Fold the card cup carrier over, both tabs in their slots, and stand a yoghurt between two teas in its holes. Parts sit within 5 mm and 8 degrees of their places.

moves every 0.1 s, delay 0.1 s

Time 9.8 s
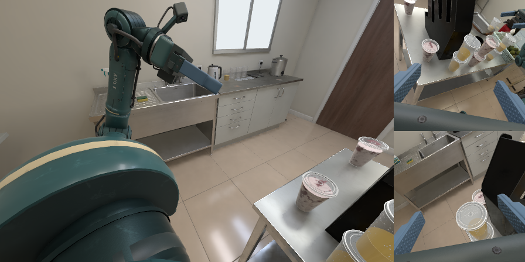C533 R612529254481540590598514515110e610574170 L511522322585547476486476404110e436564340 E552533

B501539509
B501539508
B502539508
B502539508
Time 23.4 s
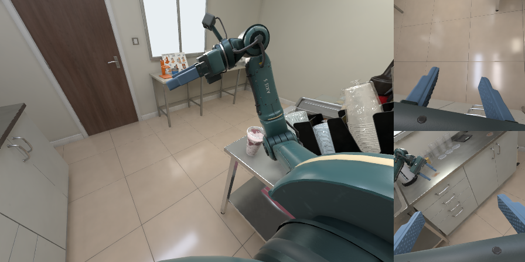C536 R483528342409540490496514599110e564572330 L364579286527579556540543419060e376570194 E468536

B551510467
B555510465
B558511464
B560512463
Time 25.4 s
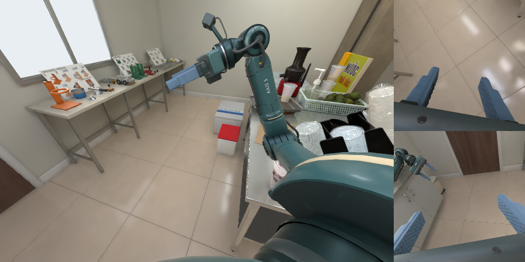C536 R483528342409540490496514599110e565572330 L364579286527579556540543419060e376570194 E468536

B565512459
B563512461
B560512462
B557511463
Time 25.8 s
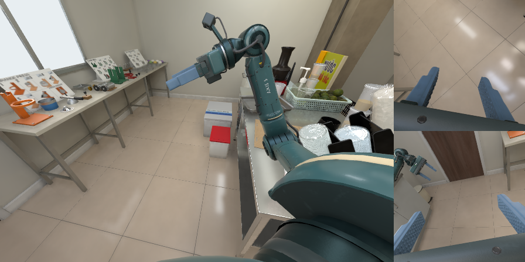C536 R483528342409540490496514599110e564572330 L364579286527579556540543419060e376570194 E468536

B555511465
B552510468
B549510470
B545509471
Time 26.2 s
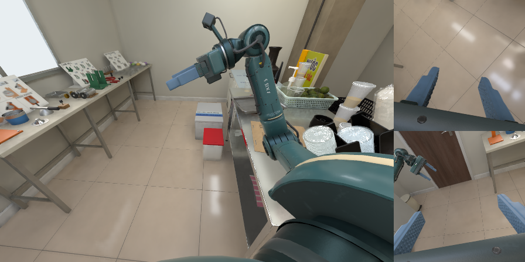C536 R483528342409540490496514599110e564572331 L364579286527579556540543419060e374570197 E468536

B542508473
B538508476
B534507479
B530506481
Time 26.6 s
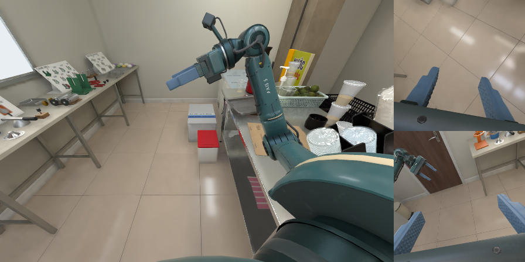C536 R483528342409540490496514599110e564572330 L364579286527579555540543419060e374570196 E468536

B527506483
B523505486
B518504489
B513503491
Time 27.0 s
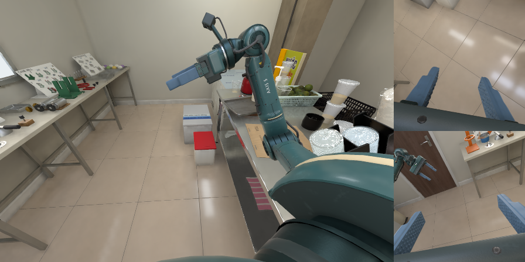C536 R483528342409540490496514599110e564572330 L364579286527579556540543419060e375570195 E468536

B509502494
hold
B502501498
B503502493
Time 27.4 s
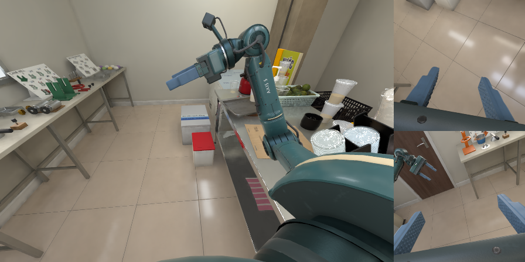C536 R483528342409540490496514599110e564572329 L364579286527579556540543419060e376570193 E468536

B506503486
B510504479
B513506473
B516507466
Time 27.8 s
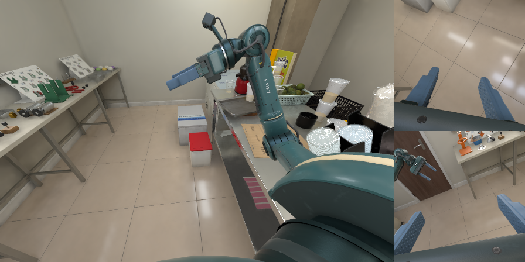C536 R483528342409540490496514599110e564572330 L364579286527578556540543419060e376570194 E468536

B519508459
B521510453
B524511448
B526512443
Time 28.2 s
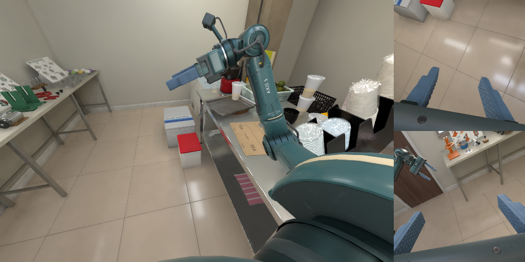C536 R483528342409540490496514599110e564572330 L364579286527579556540543419060e376570194 E468536

B529512438
B531513433
B533514429
B534514426
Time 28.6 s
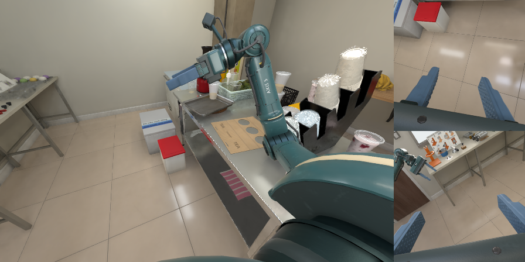C536 R483528342409540490496514599110e566572329 L364579286527579556540543419060e373570199 E468536

B535514423
B537515421
B538516419
B538516418
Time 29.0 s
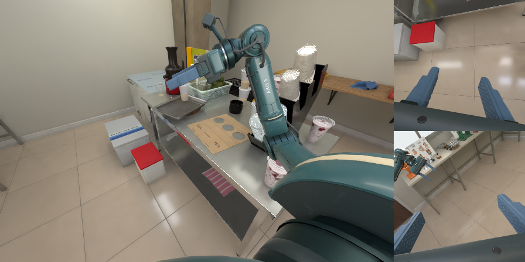C536 R483528342409540490496514599110e566572329 L364579286527579556540543419060e373570199 E468536

B538515418
B538515419
B537515419
B537515420
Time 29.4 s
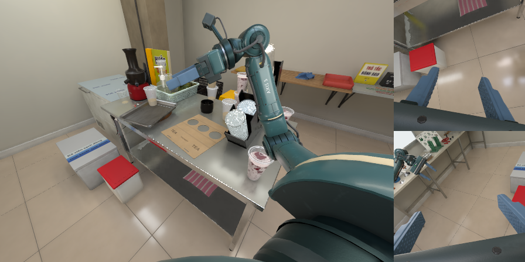C536 R483528342409540490496514599110e564572330 L364579286527579556540543419060e376570194 E468536

B536515422
B535515425
B533514428
B531513432
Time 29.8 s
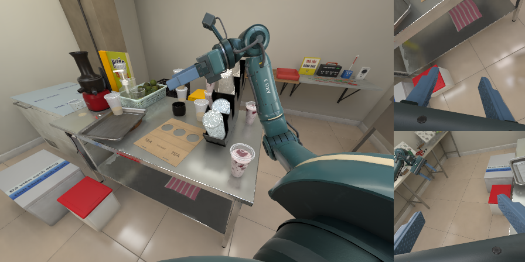C536 R483528342409540490496514599110e564572330 L364579286527579555540543419060e376570194 E468536

B529512436
B527512441
B525511446
B522510452
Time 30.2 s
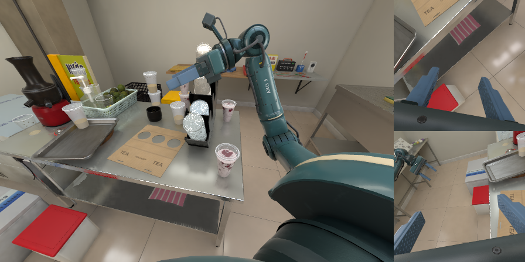C536 R483528342409540490496514599110e565572329 L364579286527579555540543419060e374570197 E468536

B520509458
B517508464
B513506470
B510505476
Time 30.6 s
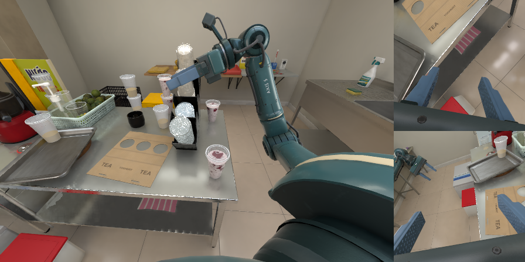C536 R483528342409540490496514599110e564572330 L364579286527579556540543419060e376570194 E468536

B507503484
B504502491
hold
hold
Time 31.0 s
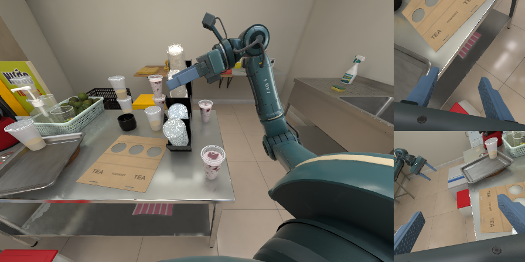C536 R483528342409540490496514599110e564572330 L364579286527579556540543419060e376570194 E468536

E501500
E514501
E540504
E573509
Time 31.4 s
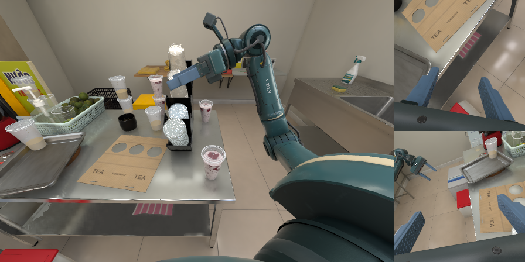C536 R487528342409540493499514599110e567572328 L366579290529579555538543418060e375570198 E470536

E604513
E623515
E628515
E617514
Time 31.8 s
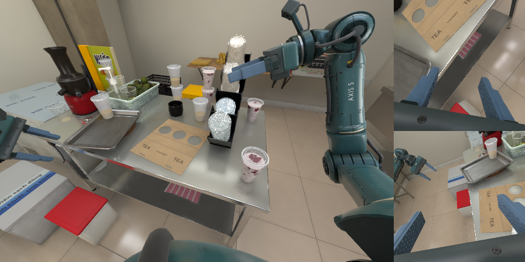C539 R538526337415540533542514590110e604571289 L406577342550579537499543410060e374568255 E495539

E590511
E555507
hold
hold
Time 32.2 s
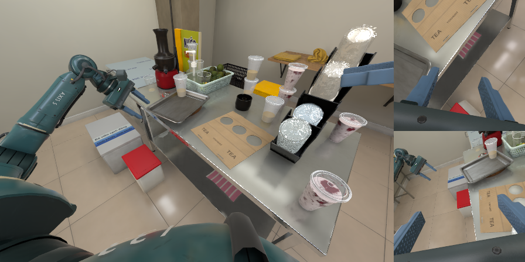C542 R574525316432540561571514569110e619570248 L453576368560579517467543416060e392567298 E516542

hold
hold
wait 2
B500500499
B501502495
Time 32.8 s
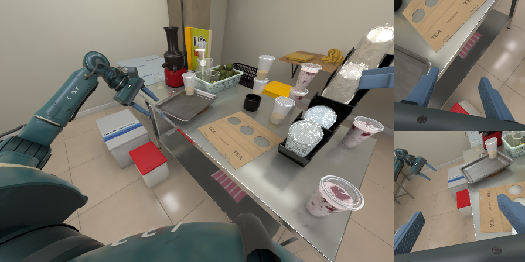C542 R577525314434540564573514567110e620570244 L458576369560579515464543417060e395567301 E518542

B502506487
B503510478
B503514470
B505517462
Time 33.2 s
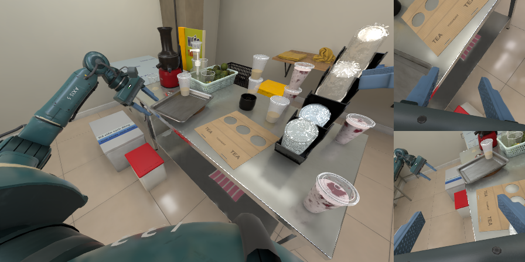C542 R577525314434540564573514567110e620570244 L458576369560579515464543417060e395567301 E518542

B506520454
B507524447
B508527440
B509529435
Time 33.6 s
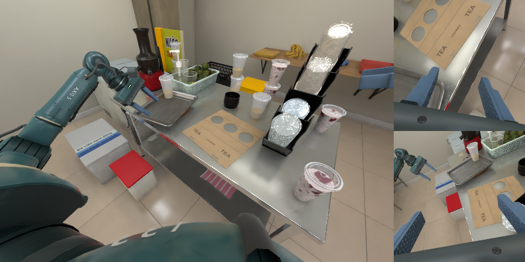C542 R577525314434540564573514567110e620570244 L458576369560579515464543417060e395567301 E518542

B510531430
B510532426
B511534423
B511535422
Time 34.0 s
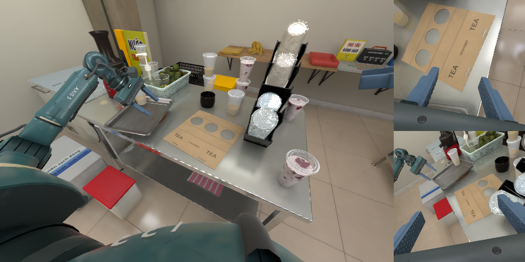C542 R578525314434540564573514567110e621570246 L458576369560579515464543417060e394567297 E518542

B512535421
B512535421
B511534421
B511533423
